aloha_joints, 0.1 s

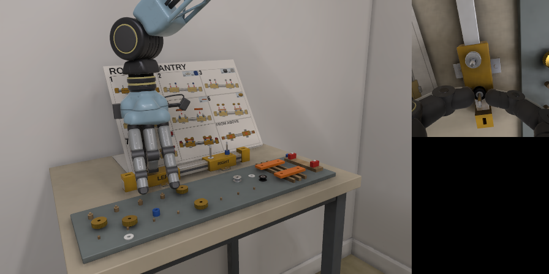R joints 33 68 20 60 -23 55 -130, 862 -339 39, 0 1 -100, -48 88 1, 13, tips 0 -20 158, 30 111 168, 0 16 160, -30 113 166. Torso joints 621. Camera 618 261 272, 18 -95 -26, -98 -17 -5
[0.569, 1.195, 0.353, 1.044, -0.397, 0.968, -2.268, 0.08, 0.000, -0.020, 0.158, 0.030, 0.111, 0.168, 0.000, 0.016, 0.160, -0.030, 0.113, 0.166, 0.621]

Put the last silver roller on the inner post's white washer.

[0.569, 1.196, 0.353, 1.043, -0.397, 0.968, -2.268, 0.11, 0.000, -0.021, 0.158, 0.030, 0.119, 0.162, 0.000, 0.018, 0.160, -0.030, 0.121, 0.160, 0.621]
